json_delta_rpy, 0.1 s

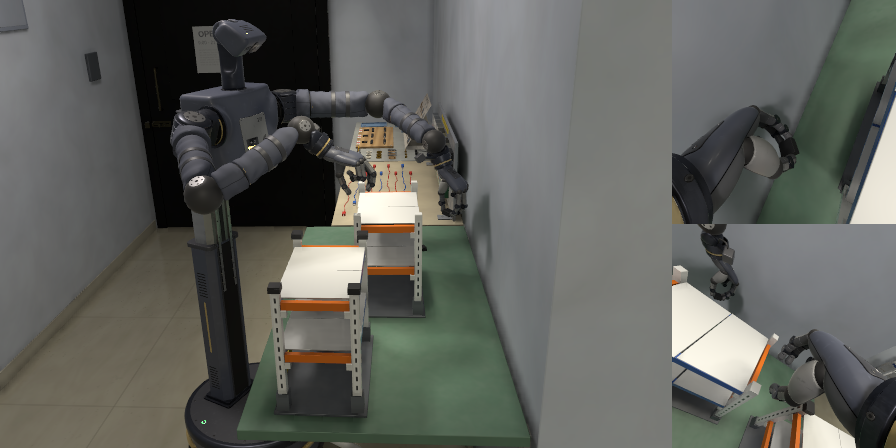R 542 -98 398, 19 11 -98, 87 44 22, 40, tips 15 19 125, 24 74 125, 6 74 125, -10 40 66, -21 39 60. L 672 250 240, -18 2 -98, -97 16 18, 22, tips 15 -28 124, 24 -65 125, 6 -66 125, -10 -42 56, -22 -42 51. Base. Camera 1325 -1472 903, -49 79 -36, 86 52 -4

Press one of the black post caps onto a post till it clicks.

{"left": {"position": {"x": 1.0, "y": -15.3, "z": 13.0}, "rotation": {"roll": -0.3, "pitch": 0.0, "yaw": -3.9}, "grip": 0.07}}
